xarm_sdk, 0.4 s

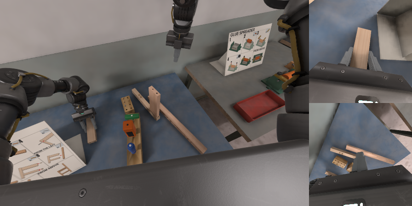R 604 -188 317, 0 0 -100, -43 -90 0, 0. L 414 341 17, -69 -17 -71, -25 97 0, 44. Base. Camera 121 -10 657, 55 -8 -83, -14 -99 0
right.set_servo_cartesian([604.2, -188.0, 316.8, -179.9, 0.0, -25.3])
right.set_gripper_position(0)
left.set_servo_cartesian([413.9, 341.1, 17.2, 179.8, -45.1, -165.6])
left.set_gripper_position(337)
base.move(0.0, 0.0, 0.0)

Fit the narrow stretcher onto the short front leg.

left.set_servo_cartesian([414.2, 341.1, 21.7, 179.8, -45.1, -165.6])
left.set_gripper_position(260)
